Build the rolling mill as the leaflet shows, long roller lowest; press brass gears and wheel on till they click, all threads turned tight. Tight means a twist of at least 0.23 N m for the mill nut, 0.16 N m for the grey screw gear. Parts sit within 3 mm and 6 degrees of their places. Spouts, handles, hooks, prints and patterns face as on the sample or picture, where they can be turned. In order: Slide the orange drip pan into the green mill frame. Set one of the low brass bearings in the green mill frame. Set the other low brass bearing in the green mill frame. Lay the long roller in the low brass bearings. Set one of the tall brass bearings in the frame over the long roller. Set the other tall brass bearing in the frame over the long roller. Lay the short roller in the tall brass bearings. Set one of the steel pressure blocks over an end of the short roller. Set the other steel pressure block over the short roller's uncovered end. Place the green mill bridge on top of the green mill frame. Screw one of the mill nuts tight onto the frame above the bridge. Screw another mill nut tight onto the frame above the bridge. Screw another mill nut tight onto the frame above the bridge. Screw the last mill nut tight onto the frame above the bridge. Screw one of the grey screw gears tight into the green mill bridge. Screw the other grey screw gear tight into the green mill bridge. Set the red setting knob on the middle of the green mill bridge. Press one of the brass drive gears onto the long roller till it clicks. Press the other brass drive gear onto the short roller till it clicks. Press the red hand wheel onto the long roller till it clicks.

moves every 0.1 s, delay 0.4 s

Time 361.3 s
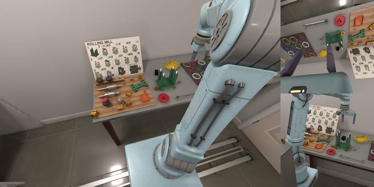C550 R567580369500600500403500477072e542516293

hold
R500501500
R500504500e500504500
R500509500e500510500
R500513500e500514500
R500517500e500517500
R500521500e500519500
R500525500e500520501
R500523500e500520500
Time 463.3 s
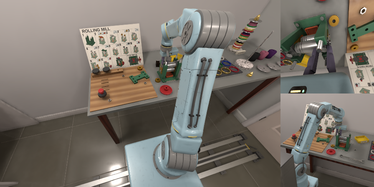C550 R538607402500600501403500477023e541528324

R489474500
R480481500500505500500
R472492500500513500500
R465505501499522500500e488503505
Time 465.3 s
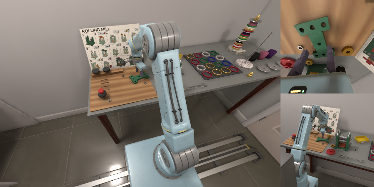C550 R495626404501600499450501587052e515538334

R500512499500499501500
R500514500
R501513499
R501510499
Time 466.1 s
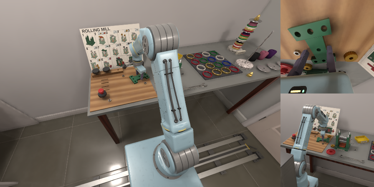C550 R496633404500600499449501586052e515539336

hold
R500500500500500500460
R500500500500500500460
R500500500500500500460
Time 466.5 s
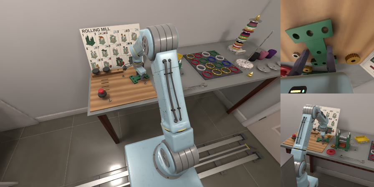C550 R496635403500600500449500586052e515540337

R500500500500500500460
hold
hold
hold
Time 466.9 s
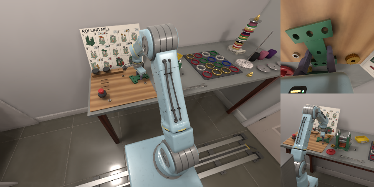C550 R496635403500600499449501586040e514540337

R500495500
R501490500
R503481500
R506473500500501500500
R511460500500503500500
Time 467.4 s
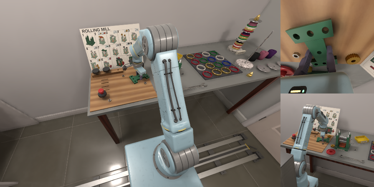C550 R496635403500600499449501586040e514540337

R517453500500505499500
R523450500500507499500
R526451501500507500500
R530452501500507500500
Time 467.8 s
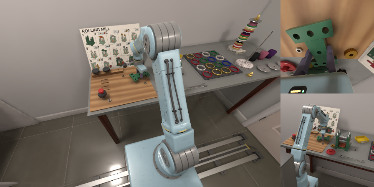C550 R497628403500600500450500587040e516537334

R534454500500507500500
R537459500500507500500
R542464501500507500500
R544474501500506500500
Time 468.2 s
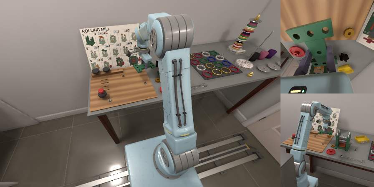C550 R506608403500600500458500591040e521531327

R545484500500506499500
R541497500500505499500
R535507501499504500500
R524511500499503500500
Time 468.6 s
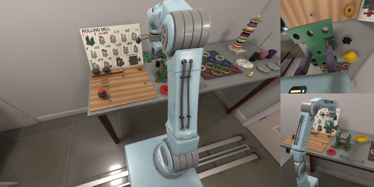C550 R522590403500600500468500595040e527527322

R512509500
R503503499
R501500500
hold
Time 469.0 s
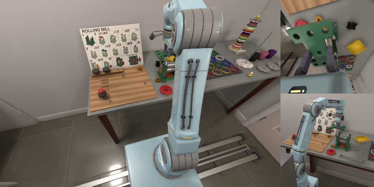C550 R540588404500600500475500597040e533527322

hold
R502498502
R505499504
R510500509499500500500
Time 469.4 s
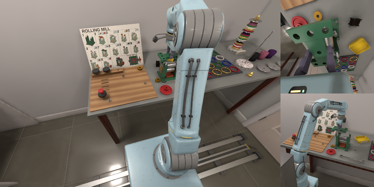C550 R544591403500600500476500597040e534527323

R513501512
R513505513499500500500
R512508511499500500500
R507509506
R502507502
